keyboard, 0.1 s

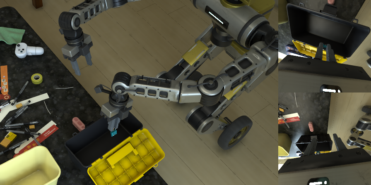R -116 1198 1035, 22 96 -17, 60 0 80, 55. L 8 1275 823, -10 98 -19, 71 20 67, 12. Camera 1435, 6 79 61, 100 -8 0

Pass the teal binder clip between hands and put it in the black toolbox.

L> d1 s1 x12
